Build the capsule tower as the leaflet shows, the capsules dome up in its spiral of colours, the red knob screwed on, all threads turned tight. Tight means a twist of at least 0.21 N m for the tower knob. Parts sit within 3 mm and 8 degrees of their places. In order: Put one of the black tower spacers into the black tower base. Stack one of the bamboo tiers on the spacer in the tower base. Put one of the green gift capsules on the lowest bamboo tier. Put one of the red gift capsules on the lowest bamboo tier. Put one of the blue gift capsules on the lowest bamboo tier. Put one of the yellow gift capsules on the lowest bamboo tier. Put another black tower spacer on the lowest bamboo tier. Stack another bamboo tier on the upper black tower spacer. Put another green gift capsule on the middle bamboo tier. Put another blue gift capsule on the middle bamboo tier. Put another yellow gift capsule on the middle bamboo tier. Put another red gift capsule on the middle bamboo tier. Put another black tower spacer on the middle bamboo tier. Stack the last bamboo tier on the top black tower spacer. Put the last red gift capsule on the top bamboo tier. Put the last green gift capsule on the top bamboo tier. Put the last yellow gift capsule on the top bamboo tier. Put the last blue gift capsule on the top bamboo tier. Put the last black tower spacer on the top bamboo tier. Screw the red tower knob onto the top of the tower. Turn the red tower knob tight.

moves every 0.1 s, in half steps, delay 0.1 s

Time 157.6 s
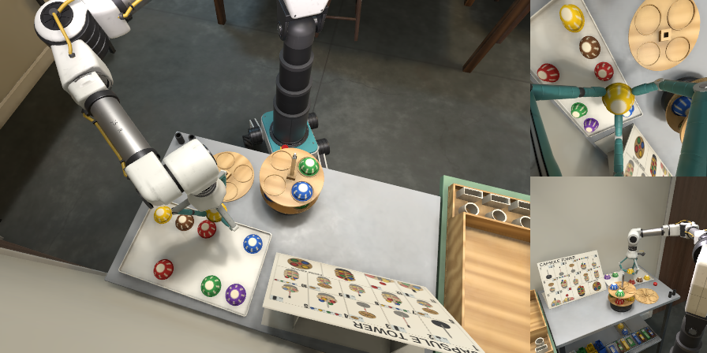C566 R467689315499600500597501522048t500470669i527516670m473515670e408598379

R621464558
R617468557
R604474551
R587484544
R563498533m511495495
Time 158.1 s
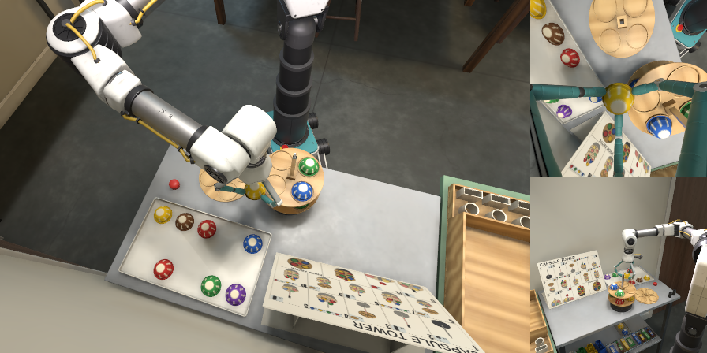C566 R495682327499600499597501523048t500470669i527516670m473515670e419599368

R543506523
R523510515
R510506509501500498500
hold
R503498503
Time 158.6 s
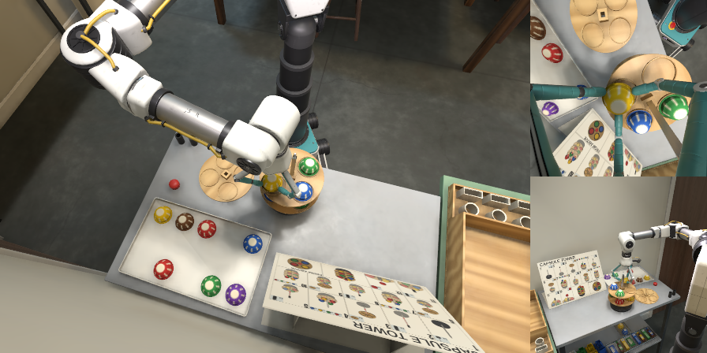C566 R502683331500600500597500523048t500470669i527516670m473516670e421600366

Rt500506499i488495495
hold
hold
hold
hold
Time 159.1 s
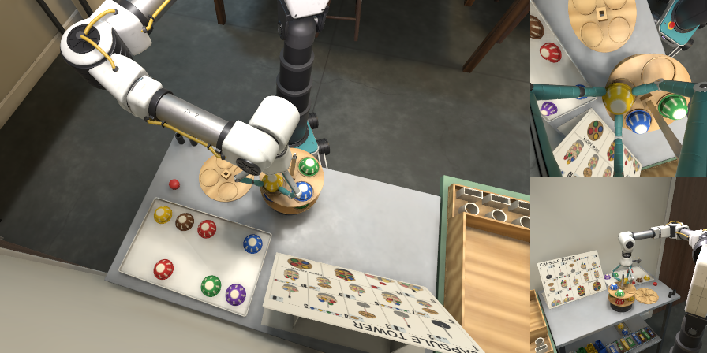C566 R502683331500600500597500523049t500470669i527516670m473515670e421601366

R499498502
hold
R499500502
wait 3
R509508505
R515518506
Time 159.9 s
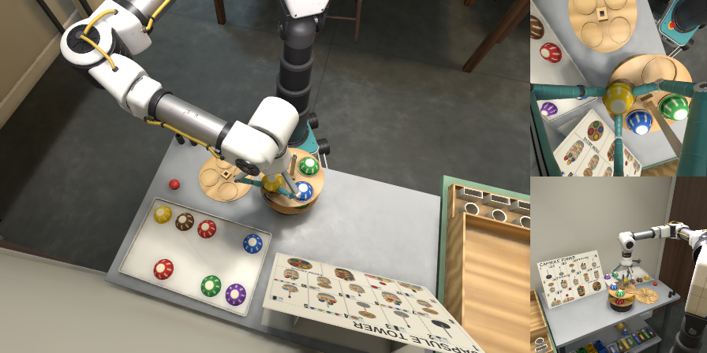C566 R502684331500600500597500523049t500470669i527516670m473515670e421601366

R515524506499498502500i489494494m512496495
R509522505
R503514503
hold
hold
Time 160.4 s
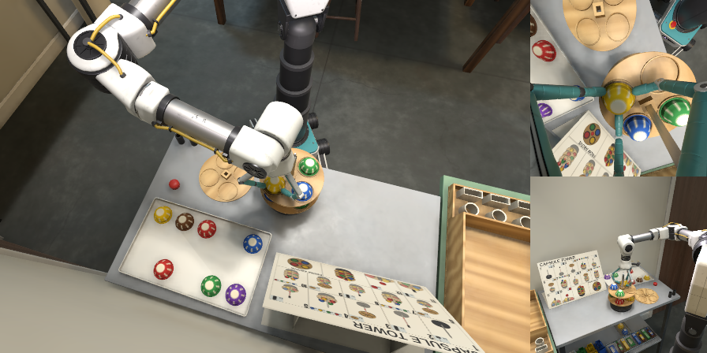C566 R504688332499600500597501524049t500470669i527516670m473516670e423603365

hold
Rt500504498i491496496m509496496
Rt500501500i497499499m503499499
R501494502t500500502i500500502m500500502
R501476502t500499503i501500503m499501503
R499458502m499500503
R498450499
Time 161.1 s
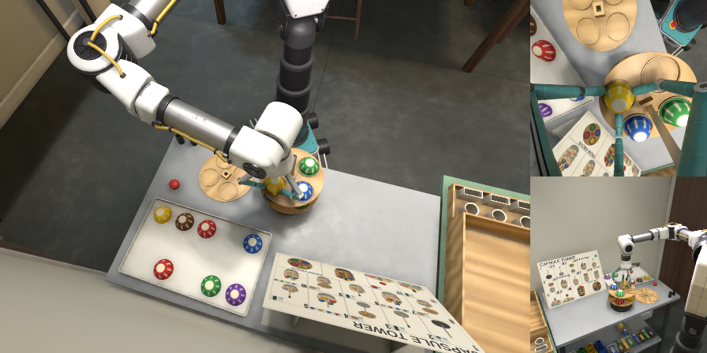C566 R504687331499600500597501524050t500469672i528516672m473517672e423602365

R496456501
R489466495t500499500
R476474489i499500500
R452486478t500500498i499500498m501499497e468486524
R431496466e460484532
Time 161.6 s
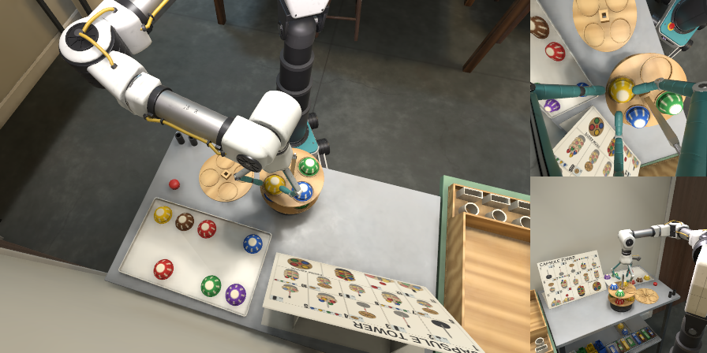C566 R502679330499600500597501524051t500468672i528516673m472516673e421599366

R411510454
R400518442i500500499
R395526439
R394530436
R394534436
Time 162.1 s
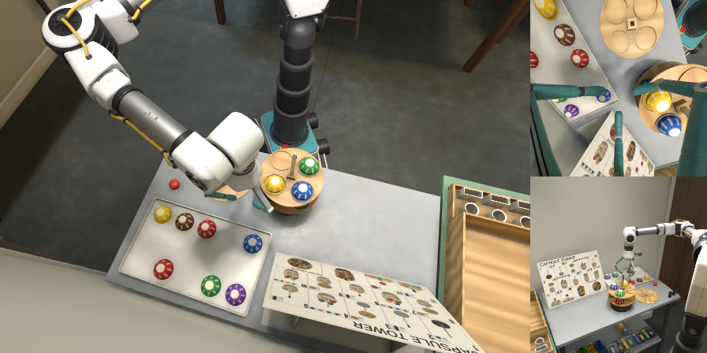C566 R483682320500600500597500524049t500469670i527516670m473515670e413597373

R396536435498502499500
R396536435
R396538435
R396540435498502501500
R396540435e512510489
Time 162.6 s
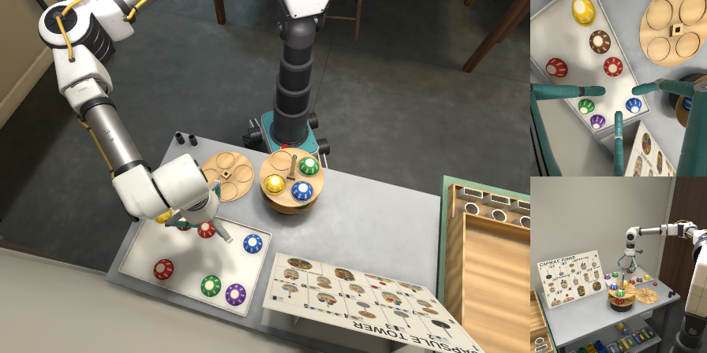C566 R460690305500600500597500523049t500469670i527516670m473515670e410599377

R398540433
R400540434
R404542437498502501500
R408542442
R423538451
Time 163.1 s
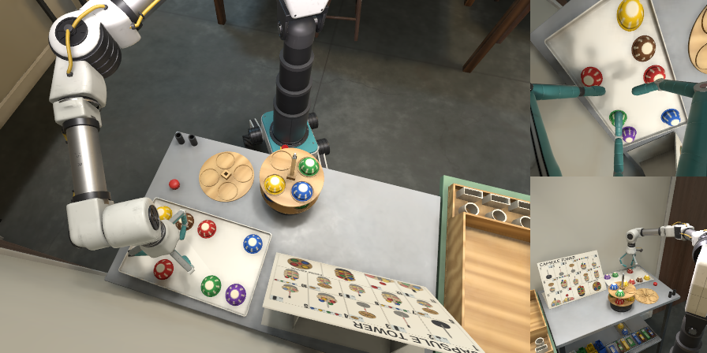C566 R437700289500600500597500522049t500469670i527516670m473515670e414602373

R442534463
R465528477
R482524491
R494516500
R501508502
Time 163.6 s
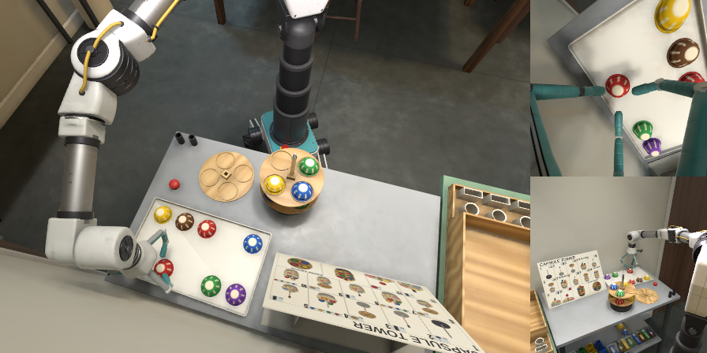C566 R424708281500600500598500522049t500469670i527516670m473515670e422608368

hold
hold
hold
R501496504
hold
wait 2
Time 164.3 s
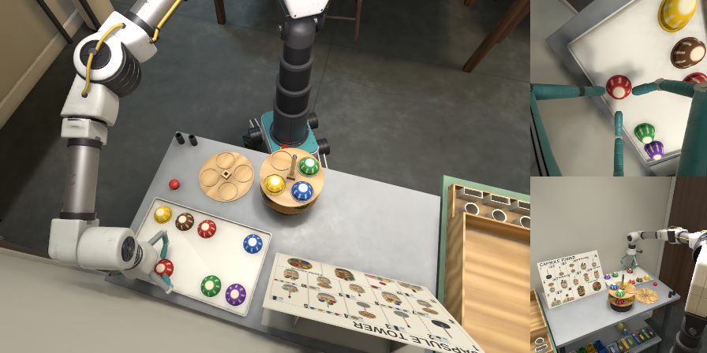C566 R424710281500600499598500522049t500469670i527516670m473515670e422609367

hold
R503494505
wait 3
R501512504500502500500
R500530506502502501500
R502546507
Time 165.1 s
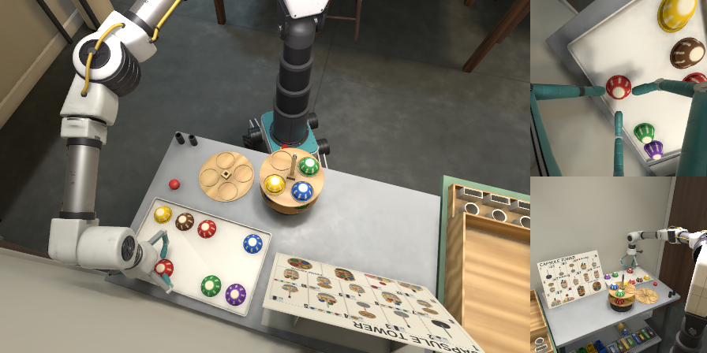C566 R424710281500600499598500522049t500469670i527516670m473515670e422609368

R503548505
R503542503
R501532504
R501522504
R501514504
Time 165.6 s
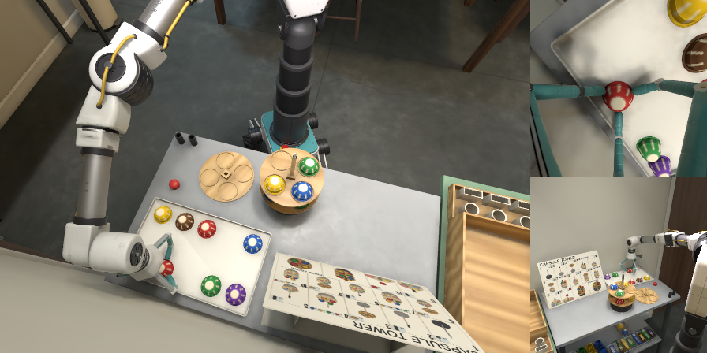C566 R424720282500600501598500521049t500469670i527516670m473515670e427614366

hold
hold
Rt500501500i498498500m501499500
Rt500505498i494496498m505497498
R503504505m506496498
R503498505i494496498
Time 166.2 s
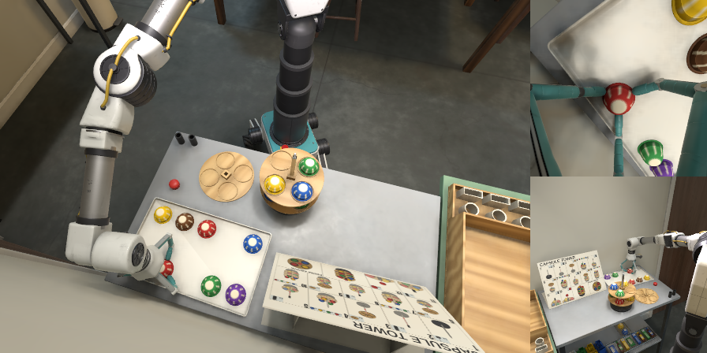C566 R424721281499600500598500521049t500470669i527516669m473515669e428615365

R503490505t500505498i493496498m507496498
R503478505t500506498i492496497
R503468505i491495497m509496497
R503470505t500507497i490494496m510495496
hold
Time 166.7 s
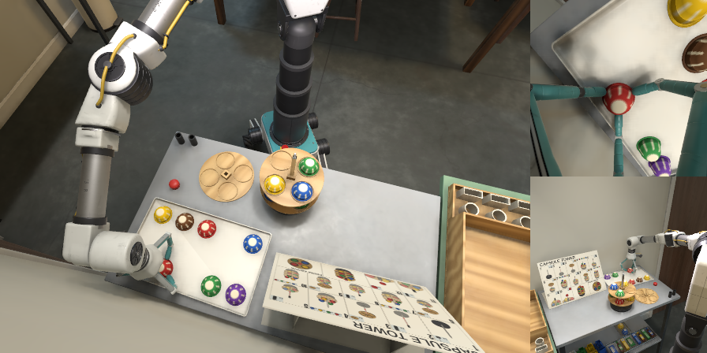C566 R424718282500600500598500521049t500470669i527516670m473515670e427614366

R501492502
hold
hold
R503476505
R505456506
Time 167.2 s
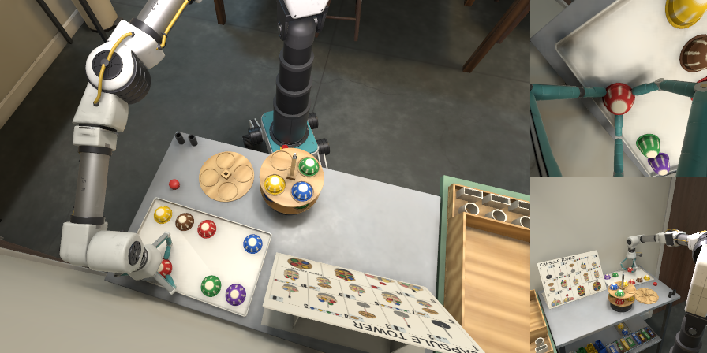C566 R424717282500600501598500521048t500471668i527516670m473515670e426612366

R509444513500498500500
R518448524500494500500
R535452543500486500500
R552456565501478498500
R569456586501472498500
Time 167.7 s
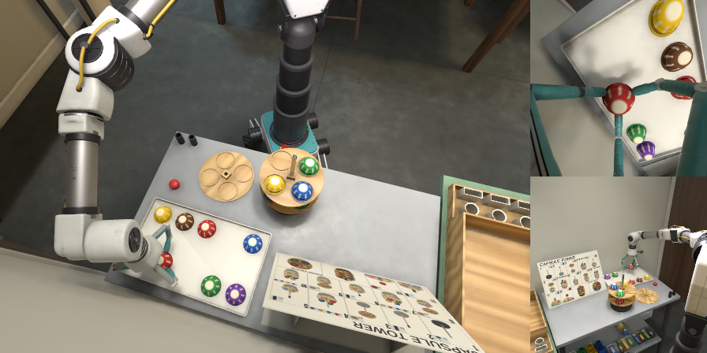C566 R428707286499600500597501526048t500471668i527516670m473515670e419607370

R577458595501468498500
R584458599501466498500t500506499i489494496m511495496
R584460599502466499500
R586460600502466499500
R586462600502468499500
